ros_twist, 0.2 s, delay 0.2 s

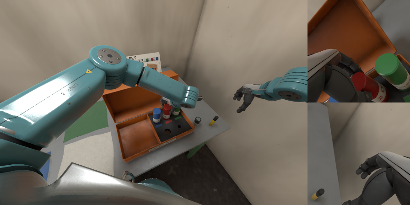R 530 -285 1043, 0 0 -100, 99 -12 0, 66, tips 15 6 124, 21 87 126, 4 88 125. L 503 32 942, 2 2 -100, -69 -72 -3, 36, tips 15 -20 124, 22 -71 125, 4 -71 125. Base. Head 14 49. Camera 129 19 1405, 64 16 -75, 25 -97 0

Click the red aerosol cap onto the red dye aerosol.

right_twist: {linear: {x: 0.000, y: 0.000, z: 0.000}, angular: {x: 0.00, y: 0.00, z: 0.00}}
right_gripper: {position: 0.067}
right_thumb: {thumb_x: 0.000, thumb_y: 0.000, thumb_z: 0.000}
right_index: {index_x: 0.000, index_y: 0.000, index_z: 0.000}
right_middle: {middle_x: 0.000, middle_y: 0.000, middle_z: 0.000}
left_twist: {linear: {x: 0.000, y: 0.000, z: -0.006}, angular: {x: 0.00, y: 0.00, z: 0.00}}
left_gripper: {position: 0.020}
left_thumb: {thumb_x: 0.000, thumb_y: 0.000, thumb_z: 0.000}
left_index: {index_x: 0.000, index_y: 0.000, index_z: 0.000}
left_middle: {middle_x: 0.000, middle_y: 0.000, middle_z: 0.000}
cmd_vel: {linear: {x: 0.000, y: 0.000}, angular: {z: 0.00}}
head: {pan: 0.00, tilt: 0.00}
